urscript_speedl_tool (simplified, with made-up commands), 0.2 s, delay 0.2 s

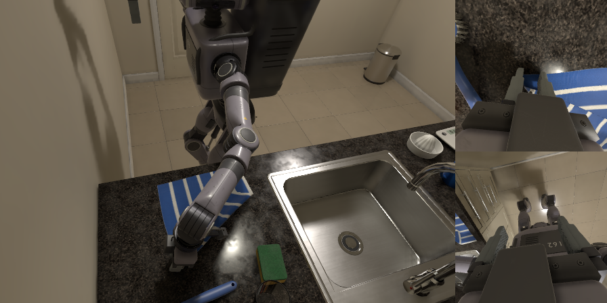R -288 402 985, 0 100 0, -29 0 96, 94. L -82 742 278, -27 96 -4, -12 1 99, 28. Camera 1677, 5 74 67, 100 -7 0

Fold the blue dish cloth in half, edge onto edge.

right: speedl(in_tool([0.000, 0.000, 0.000, 0.00, 0.00, 0.00]), a=5)
right: rq_move(0)
left: speedl(in_tool([0.001, 0.001, 0.015, 0.01, 0.01, -0.01]), a=5)
left: rq_move(178)
